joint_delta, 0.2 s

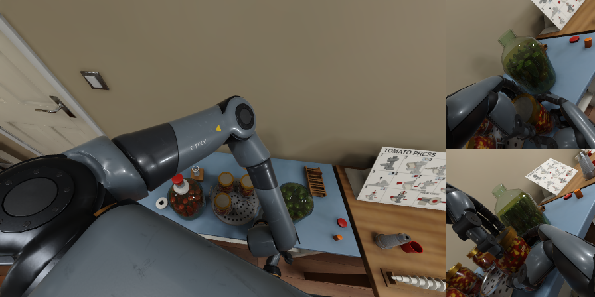R joints 22 27 -120 61 -67 -85 -124, 319 -67 60, 60 77 -22, 79 -62 0, 70, tips 17 4 124, 28 91 125, 6 91 124, -14 43 57. L joints 86 1 -121 98 -143 71 -41, 323 -62 125, 0 0 -100, -100 6 0, 65, tips 20 -7 124, 27 -88 125, 6 -88 125, -14 -43 56. Torso joints 847. Base. Head 25 53. Camera 117 32 833, 55 25 -80, 42 -91 0

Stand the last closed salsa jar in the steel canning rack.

R501501499501498501501485t504540493i499481499m500481497r500500500 L519504486517476458473485t501463493i498521498m500518496r500500500 B500500500
